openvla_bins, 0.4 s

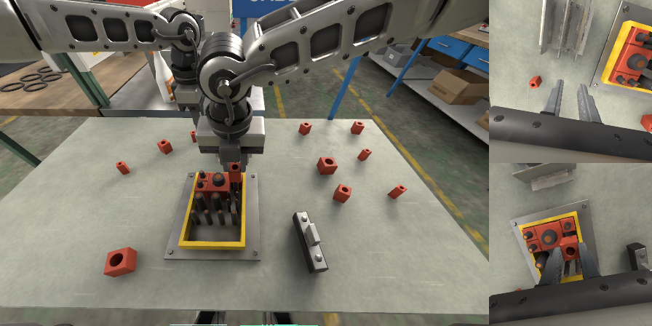R -22 6 377, 1 56 83, 100 1 -2, 26. L -120 -107 473, 0 66 75, -1 75 -66, 24. Base. Head 0 49. Camera 419, 0 -66 -75

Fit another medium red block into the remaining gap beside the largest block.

127 129 129 128 128 128 44 128 128 128 128 128 128 56 128 128 128 128 128
